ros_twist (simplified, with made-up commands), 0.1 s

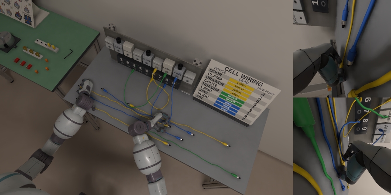R 770 -208 7, 14 -77 -62, 99 11 8, 6, tips 23 40 133, 26 78 135, 8 54 93. L 747 470 7, 1 79 -61, -100 -4 -7, 6, tips 23 -40 133, 26 -78 135, 9 -54 93. Base. Camera 365 -266 1279, 37 20 -91, 46 -89 0

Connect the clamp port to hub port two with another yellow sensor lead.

right_twist: {linear: {x: 0.000, y: 0.000, z: 0.000}, angular: {x: 0.00, y: 0.00, z: 0.00}}
right_gripper: {position: 0.004}
right_thumb: {thumb_x: -0.004, thumb_y: 0.027, thumb_z: 0.003}
right_index: {index_x: -0.004, index_y: -0.019, index_z: 0.007}
right_middle: {middle_x: 0.000, middle_y: 0.000, middle_z: 0.000}
left_twist: {linear: {x: 0.000, y: 0.000, z: 0.000}, angular: {x: 0.00, y: 0.00, z: 0.00}}
left_gripper: {position: 0.003}
left_thumb: {thumb_x: -0.001, thumb_y: -0.021, thumb_z: 0.003}
left_index: {index_x: 0.005, index_y: 0.020, index_z: 0.002}
left_middle: {middle_x: 0.000, middle_y: 0.000, middle_z: 0.000}
cmd_vel: {linear: {x: 0.000, y: 0.000}, angular: {z: 0.00}}
